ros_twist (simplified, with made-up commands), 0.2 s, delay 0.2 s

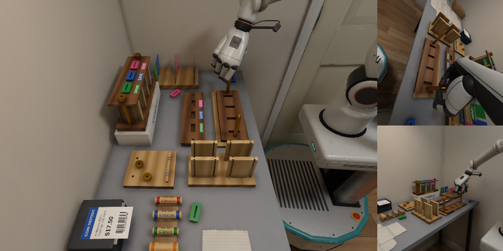R 530 -118 102, 12 -25 -96, 38 90 -19, 3, tips 24 47 154, 26 82 157, 9 62 105, -14 57 94, -30 55 85. Base. Camera 610 645 620, 9 -67 -73, -100 -9 -3

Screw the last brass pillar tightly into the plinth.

twist: {linear: {x: -0.005, y: -0.006, z: -0.001}, angular: {x: 0.01, y: 0.00, z: -1.16}}
gripper: {position: 0.000}
thumb: {thumb_x: 0.001, thumb_y: 0.006, thumb_z: -0.002}
index: {index_x: 0.002, index_y: -0.012, index_z: -0.006}
middle: {middle_x: 0.001, middle_y: 0.003, middle_z: -0.018}
ring: {ring_x: 0.000, ring_y: -0.001, ring_z: -0.019}
little: {little_x: 0.001, little_y: 0.005, little_z: -0.014}
cmd_vel: {linear: {x: 0.000, y: 0.000}, angular: {z: 0.00}}
